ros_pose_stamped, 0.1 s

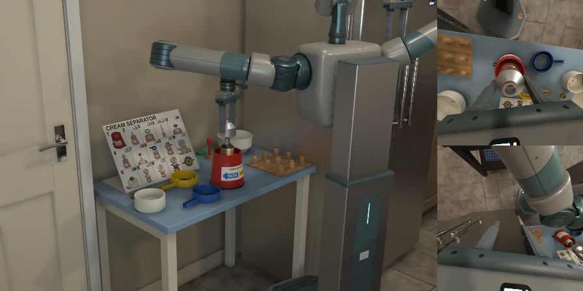R 132 -396 619, 0 0 -100, 0 100 0, 60. L 401 264 244, -1 1 -100, -50 87 1, 75. Base. Camera -1439 1389 883, 82 -48 -32, -51 -86 0
right_pose: {position: {x: 0.1323, y: -0.3955, z: 0.6187}, orientation: {x: 0.000, y: -1.000, z: -0.001, w: 0.002}}
right_gripper: {position: 0.0597}
left_pose: {position: {x: 0.4008, y: 0.2637, z: 0.2439}, orientation: {x: 0.260, y: -0.966, z: -0.005, w: 0.003}}
left_gripper: {position: 0.0746}
base: {forward: 0.0000, left: 0.0000, turn_left: 0.000}

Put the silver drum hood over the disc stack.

right_pose: {position: {x: 0.1316, y: -0.3957, z: 0.6186}, orientation: {x: 0.000, y: -1.000, z: -0.001, w: 0.001}}
left_pose: {position: {x: 0.4004, y: 0.2632, z: 0.2342}, orientation: {x: 0.260, y: -0.966, z: -0.005, w: 0.003}}
left_gripper: {position: 0.0685}
base: {forward: 0.0000, left: -0.0001, turn_left: 0.000}
